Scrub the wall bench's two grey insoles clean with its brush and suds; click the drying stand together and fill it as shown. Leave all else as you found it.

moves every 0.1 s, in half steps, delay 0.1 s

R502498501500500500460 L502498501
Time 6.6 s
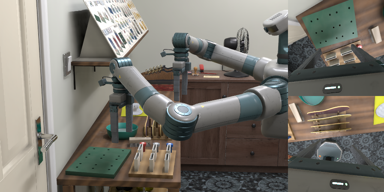C513 R542617759500600500533500594128e582569831 L479631651500600500533500594128e530598593

R505500494496504499460e503496502 L500496503502500504500
R509504482487510497460e505500506 L499494507507500511500e508496483
R518508458473524492476e507516513 L493490515518500522500e525492461
R526510431458538485500 L490486523529500535500e542496436
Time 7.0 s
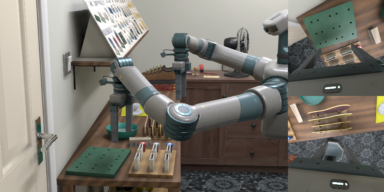C513 R542617757501600496536503593064e583568831 L478630652497600502533499594128e530598592

R531506408444552477500 L485482529537500544500
R534498395435562470500e514574531 L484478533540500549500
R532482393431568461500e523574538 L485476529537500544500e556530437
R527468400430570456500e526572538 L492478524530500533500e545524452
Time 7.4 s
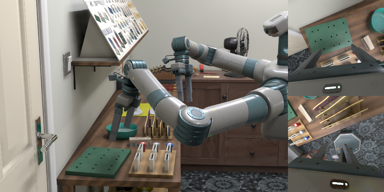C513 R547619742508593464564523574064e584577835 L475628656473594522534489593128e539598580

R520454409433570450500 L496486515520500520500
R512442420435568444500
R504430432436564440500
R496424444436562435500
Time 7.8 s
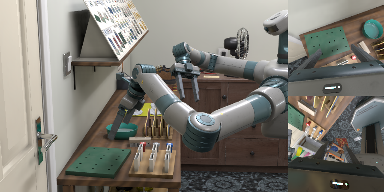C513 R550611726510570429593520532064e588587841 L474626658462587531536483592128e545601574

R484418459437560431500e535556527
R475416473439558429500
R464416487440556428500
R456418501439552425500
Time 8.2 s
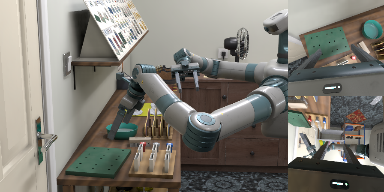C513 R547598719502537407599485497064e594596845 L474626658462587532536483592128e545600573

R446424517439550425500
R438428530438548424500
R430438547438548424500
R425448558438546424500
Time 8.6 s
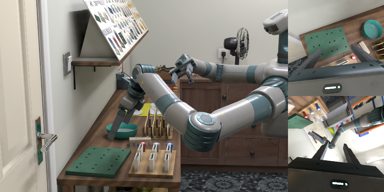C513 R537585721484507402578440483064e601603850 L474626658462587532536483592128e545600573

R418460573438546424500
R415472586437546425500
R414488600435546427500
R414506613435546427500
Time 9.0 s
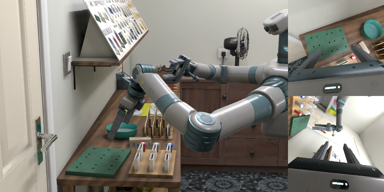C513 R523579734456486411539408495064e608606854 L474626659462587532536483592128e545600573

R416524624436548430500
R418540634436550430500
R426556643436552432500e540524514
R434568649435554434500e537526511
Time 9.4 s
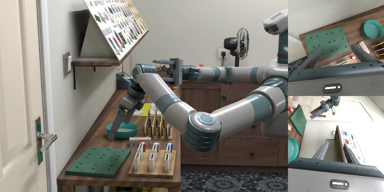C513 R508583754427482435501404526064e616608858 L474626659462587532536483592128e545600573

R445578642436554435500
R456582625437554438500
R466582580441548439500
R474582523448542437500
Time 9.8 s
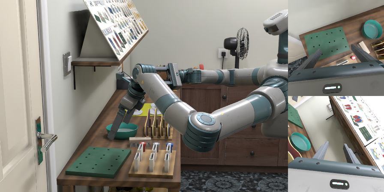C513 R499596778406495466481425563064e622611860 L474626659462587532536483592128e545601574

R482580455458532434500
R487578396466524433500e364468434
R491576361472520432500e339464407
R494576345474520432500e332464387
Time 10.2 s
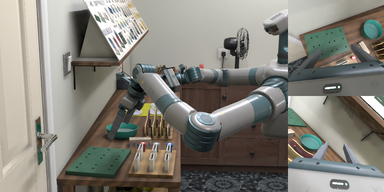C513 R495611770405525481471453583064e609610854 L474626659462587531536483592128e545601574

R497574345476522430500e337470368
R498574346477526432500e344470348
R500572348479530433500
R501570346480534434500
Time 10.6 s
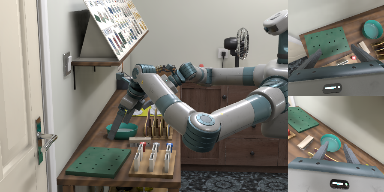C513 R493624744420558487469479593064e582605833 L474626658462587531536483592128e545601574

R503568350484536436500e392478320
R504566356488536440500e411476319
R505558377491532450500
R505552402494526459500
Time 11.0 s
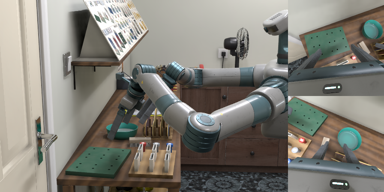C513 R493636719444583495485496599064e562601803 L474626658462587531536483592128e545601574

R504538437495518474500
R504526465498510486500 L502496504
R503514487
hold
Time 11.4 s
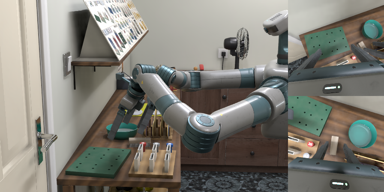C513 R494643708458591498495500600064e557602785 L474626659462587532536483592128e545601574

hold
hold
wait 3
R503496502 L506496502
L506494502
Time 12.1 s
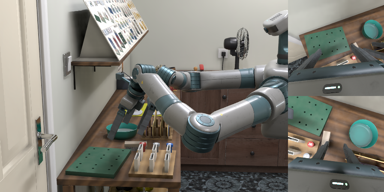C513 R493643707458591498495500600064e556602784 L474626659462587532536483592128e545601574

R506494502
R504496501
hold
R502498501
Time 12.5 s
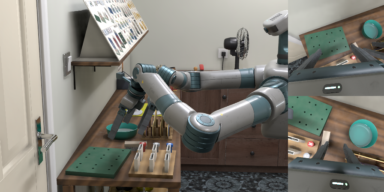C513 R494643708458591498495500600064e556602784 L474626659462587532536483592128e545601574

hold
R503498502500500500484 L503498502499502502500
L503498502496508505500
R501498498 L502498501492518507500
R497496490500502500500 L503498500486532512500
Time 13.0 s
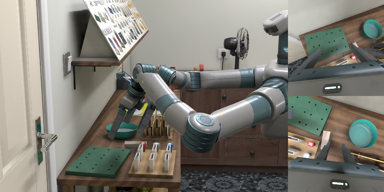C513 R494643708458591498495500600048e556602784 L474626659461587532537483591128e545601574

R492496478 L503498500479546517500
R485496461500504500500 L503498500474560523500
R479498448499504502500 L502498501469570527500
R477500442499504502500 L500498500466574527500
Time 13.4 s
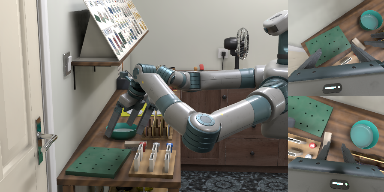C513 R492643705458591499496500600048e556602780 L474626659461587532559497581128e545601574

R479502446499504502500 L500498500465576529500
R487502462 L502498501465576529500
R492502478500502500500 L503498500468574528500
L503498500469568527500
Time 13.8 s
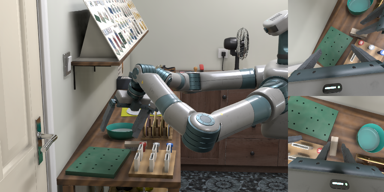C513 R488643695458591499499500600048e554601770 L474626658461587532586522546128e545601574

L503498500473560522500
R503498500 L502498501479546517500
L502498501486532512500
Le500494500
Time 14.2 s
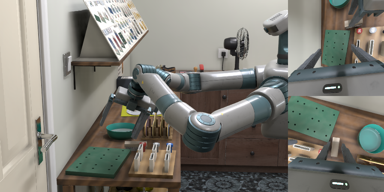C513 R488644694458591500499500600048e554601768 L474626658461587532592538507128e545600573

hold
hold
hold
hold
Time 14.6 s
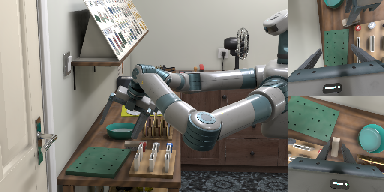C513 R488644694458591499499500600048e554601768 L474626658461587532591541499128e545599573

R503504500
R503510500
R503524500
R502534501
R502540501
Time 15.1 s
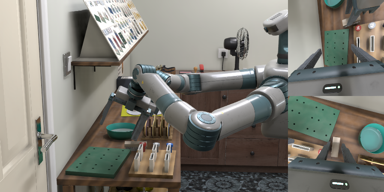C513 R488646694458591499499500600048e554602768 L474626658461587532591541500128e546599573

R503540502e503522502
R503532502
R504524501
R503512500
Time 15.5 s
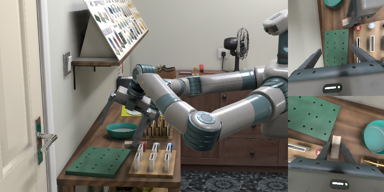C513 R488653694458591500499500600048e555606769 L474626658461587532591541500128e546599573

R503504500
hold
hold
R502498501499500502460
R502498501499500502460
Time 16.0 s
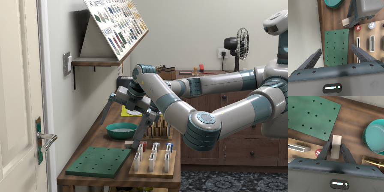C513 R488654694458591499499500600048e555607769 L474626658461587532591541500128e546599573

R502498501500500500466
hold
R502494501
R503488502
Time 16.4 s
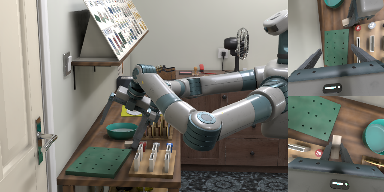C513 R488654694458591499499500600033e555607769 L474626658461587532591541500128e546599573

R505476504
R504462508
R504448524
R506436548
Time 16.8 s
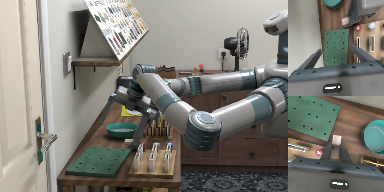C513 R488651694458591499499500600033e555605769 L474626658461587532591541500128e546599573

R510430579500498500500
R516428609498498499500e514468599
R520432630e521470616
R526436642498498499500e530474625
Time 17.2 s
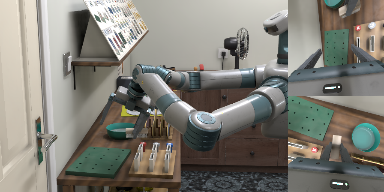C513 R489641705458591499498500600033e555600779 L474626658461587532591541500128e546599573

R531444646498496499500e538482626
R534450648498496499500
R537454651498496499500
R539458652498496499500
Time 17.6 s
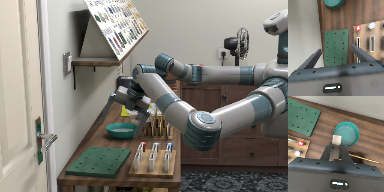C513 R493631729458591497496502600033e562597802 L474626658461587532591541500128e546599573

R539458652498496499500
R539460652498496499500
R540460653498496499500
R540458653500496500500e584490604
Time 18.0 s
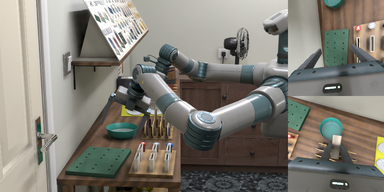C513 R499624755458591494493503600033e573596822 L474626658461587532591541500128e546599573

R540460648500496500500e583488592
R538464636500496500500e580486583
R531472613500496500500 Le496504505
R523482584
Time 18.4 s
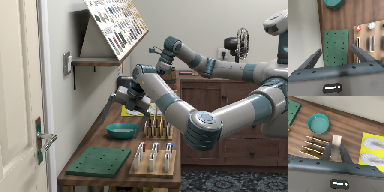C513 R505618780458591493491504600033e587594839 L474626658461587532591541500128e546600573

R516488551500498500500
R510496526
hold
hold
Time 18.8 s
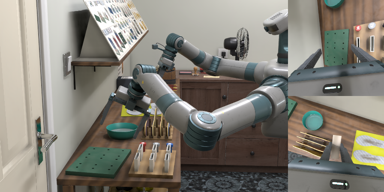C513 R508615791458591492489504599033e594592846 L474626658461587532591541500128e546600573

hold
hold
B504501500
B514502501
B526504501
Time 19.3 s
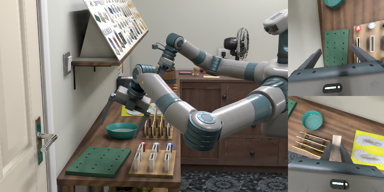C513 R508615791458591492489504599033e594592846 L474626658461587532591541500128e545600573

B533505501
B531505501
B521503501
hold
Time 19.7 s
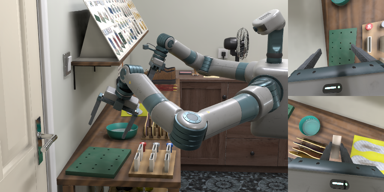C513 R495616793459591492489504599033e582593848 L461627660462587531591540500128e534600575

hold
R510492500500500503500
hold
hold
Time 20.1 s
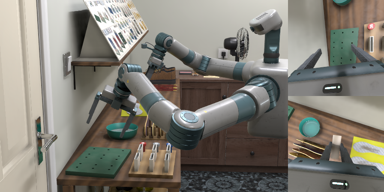C513 R495614793458590492489503599033e580592848 L461625660461586532591541500128e533599575

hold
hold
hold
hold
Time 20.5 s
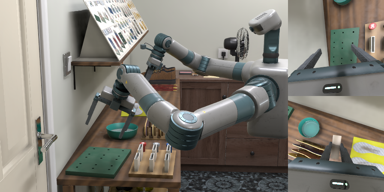C513 R494615793458590492489504599033e580592848 L460626660461587532591541500128e532600575

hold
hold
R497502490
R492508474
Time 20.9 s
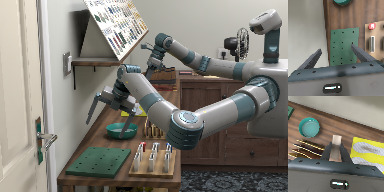C513 R494615793458590492489504599033e580592848 L460626660461587532591541500128e532600575

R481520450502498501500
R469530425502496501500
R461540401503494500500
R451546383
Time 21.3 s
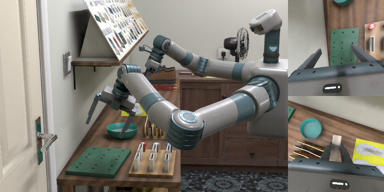C513 R491618786458590492488503599033e575594844 L460626660461587531591541500128e532600575

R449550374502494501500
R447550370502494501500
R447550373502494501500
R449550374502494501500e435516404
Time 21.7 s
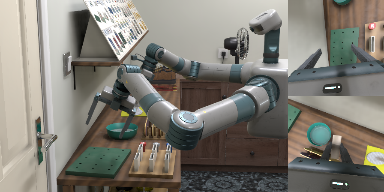C513 R482627766459591492485502599033e562597830 L460626660461587531591541500128e532600575

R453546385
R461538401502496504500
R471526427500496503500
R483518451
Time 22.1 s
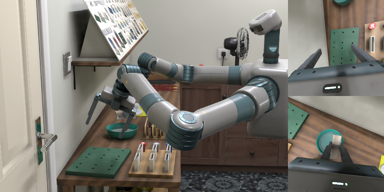C513 R474635745459591492482500598033e552599814 L460626660461587531591541500128e532600575

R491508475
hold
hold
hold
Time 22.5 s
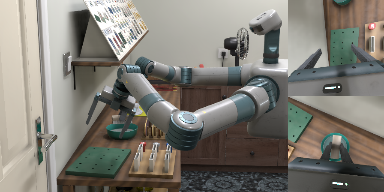C513 R471638739458591492481500598033e550601809 L460626660461587532591541500128e532600575

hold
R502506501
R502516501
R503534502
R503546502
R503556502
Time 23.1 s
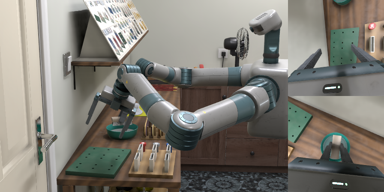C513 R471640739458591492481500598033e550602809 L460626660461587532591541500128e532600575

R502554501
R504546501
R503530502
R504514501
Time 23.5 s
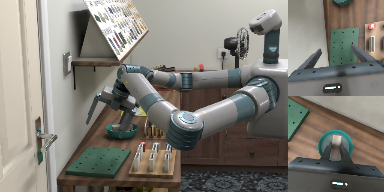C513 R471650739458591492481500598033e551608809 L460626660461587532591541500128e532600575

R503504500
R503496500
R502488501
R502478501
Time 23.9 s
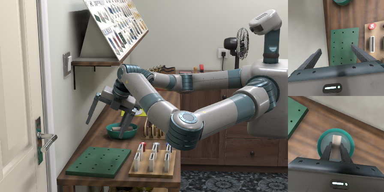C513 R471652739458591492481500598033e551610809 L460626660461587532591541500128e532600575

R502468501
R503468500
R503474500
hold
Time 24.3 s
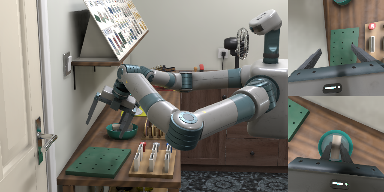C513 R471648739458591491481500598033e551608809 L460626660461587532591541500128e532600575

R502492501
hold
hold
hold
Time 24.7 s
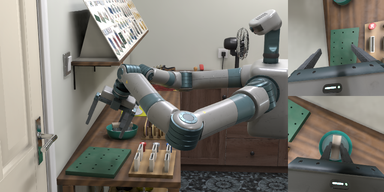C513 R471646739458591492481500598033e550607809 L460626660461587532591541500128e532600575

hold
hold
Le500494500
Le504480495
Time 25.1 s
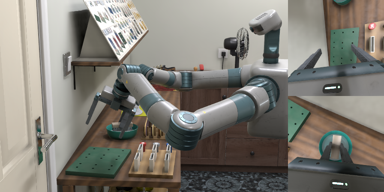C513 R471646739458591492481500598033e550607809 L460626660461587532591541500128e532600575

Le505466491
Re497496498 Le507460491
R503498502e498500499 Le506462492
Re498492499 Le505462494
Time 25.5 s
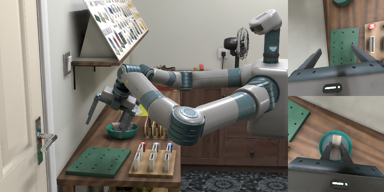C513 R471647739459591492481500598033e551607809 L460626660461587531591541500128e533595574

Le506464495
Re498498496 Le506464495
Le504466498
Le503468500
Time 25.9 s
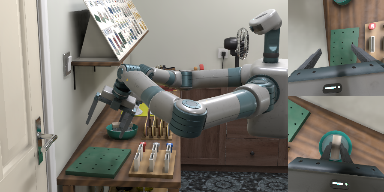C513 R471646739458591492481500598033e551605810 L460626660461587531591541500128e535589572

Le503468500
Le506462499
Le506464499
Le503466502
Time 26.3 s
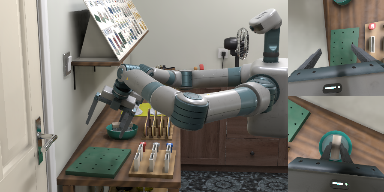C513 R471646739458591492481500598033e551605810 L460626660461587531591541500128e536583572

hold
hold
hold
hold
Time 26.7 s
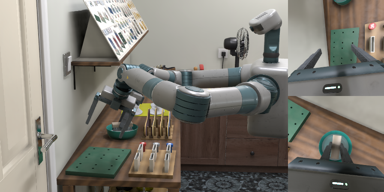C513 R471646739458591492481500598033e551605810 L460626660461587531591541500128e537578571

hold
R503492500 L506498518503500500460
R503484500 L509500540506500499460e486490515
R504470505 L514504579513502500460
R506460515 L520508614518504499460
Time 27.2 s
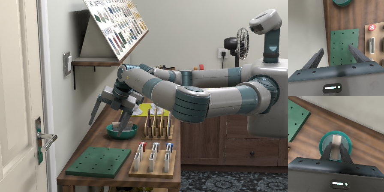C513 R471646739458591492481500598033e551605809 L461626662461586533591541501092e536578572

R509454540500500503500 L526514645522504497460
R512456565 L532516664525504497460e440504564
R514464599500502503500 L534518674525504497460e433502580
R516478626499502502500 L535518677527504498486e434504585
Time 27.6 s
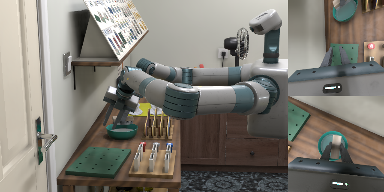C513 R472639744457590492481500598033e552602813 L464629684463582543592539504014e528577580

R517490648 L533516675525504497500
R515500659498502499500 L532516674525506494500
R513506662 L527514673523506490500
R512508664500502497500 L524514671521506489500e438520619
